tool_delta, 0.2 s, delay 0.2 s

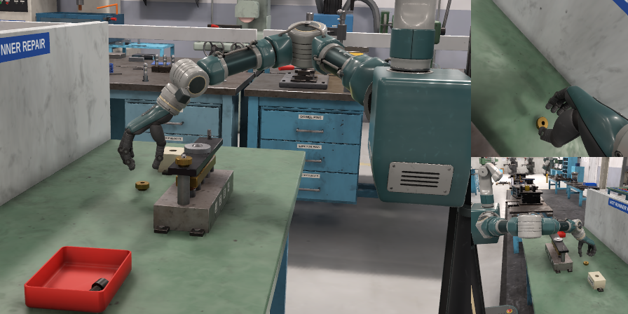R -201 383 1458, 0 100 -1, -99 0 -11, 38, tips 15 20 124, 21 73 126, 4 73 126, -12 74 122, -28 76 109. Base. Camera 450, 1 24 97, 100 -2 0

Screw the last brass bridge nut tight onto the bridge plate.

R485504525500499496499t500500500i500499499m500500500r500500500l500500500 B500500500
